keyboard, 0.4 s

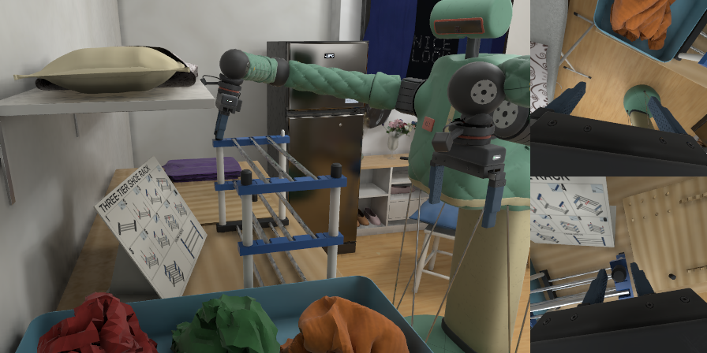R -141 264 1286, -25 97 -5, -23 0 97, 42. L 345 285 714, 0 100 0, -40 0 92, 110. Base. Camera 590, 0 30 95, 100 1 0

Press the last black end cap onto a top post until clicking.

R> d3 r20 w4
